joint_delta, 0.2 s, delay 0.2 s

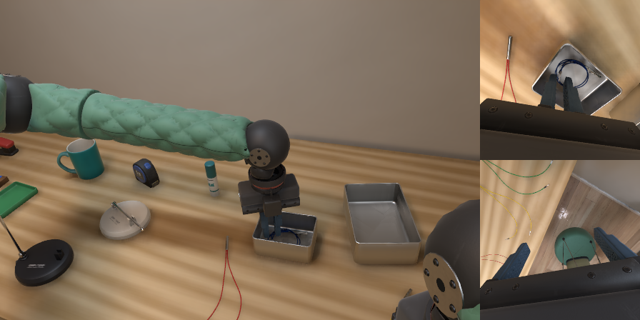R joints 70 26 -81 112 73 -96 84, 639 52 218, 0 0 -100, 0 -100 0, 110. L joints 21 66 -39 108 64 -83 113, 628 501 46, 0 0 -100, 99 -15 0, 13. Torso joints 784. Camera 466 -58 626, 17 81 -56, 96 -27 -11

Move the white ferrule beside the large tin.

L491489494484486515494500
